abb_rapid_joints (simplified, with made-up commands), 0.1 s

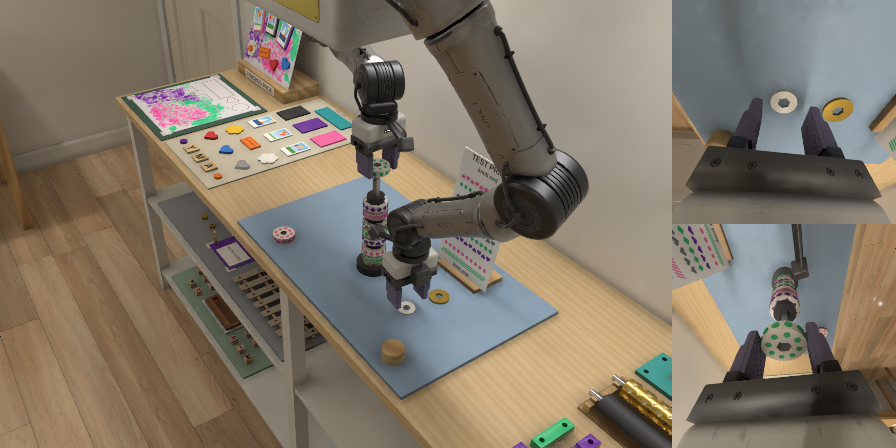R joints -41 17 -75 120 -35 -92 -21, -107 -2 1065, 0 0 -100, 100 4 0, 51. L joints -23 31 -76 91 -18 -57 -9, -81 145 850, 0 0 -100, -99 12 0, 50. Torso joints 759. Camera 592 902 1737, -45 -68 -58, -83 55 0
T_ROB_R: MoveAbsJ [-40.8,17.4,-75.2,120.1,-34.8,-91.5,-20.5], v10, fine, tool0;
T_ROB_R: g_MoveTo 50.8;
T_ROB_L: MoveAbsJ [-22.8,31.3,-75.7,91.3,-17.7,-57.1,-9.5], v10, fine, tool0;
T_ROB_L: g_MoveTo 50.2;
Set_torso [759.1];

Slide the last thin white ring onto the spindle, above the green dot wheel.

T_ROB_R: MoveAbsJ [-40.1,17.4,-74.3,117.8,-33.7,-89.4,-19.8], v100, fine, tool0;
T_ROB_R: g_MoveTo 48.2;
T_ROB_L: MoveAbsJ [-21.9,29.1,-75.5,85.5,-17.8,-53.6,-9.0], v300, fine, tool0;
T_ROB_L: g_MoveTo 32.2;
